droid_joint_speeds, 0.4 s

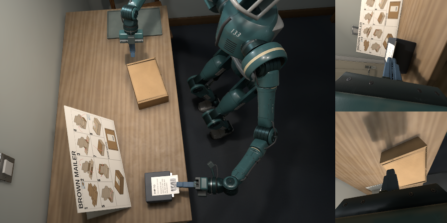R joints 95 40 -90 88 102 -71 -29, 546 -129 997, 15 37 -92, -96 26 -6, 0. L joints 10 47 22 71 106 -56 23, 545 538 944, 90 -38 -22, -21 7 -98, 0. Torso joints 372. Base. Camera 647 688 2083, -13 -39 -91, -94 33 0

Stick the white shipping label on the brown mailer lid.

[0.00, 0.00, 0.00, 0.00, 0.00, 0.00, 0.00, 0.98, -0.15, 0.19, -0.09, 0.10, 0.25, 0.15, 0.03, 0.99, -0.002, 0.000, 0.000, 0.000]
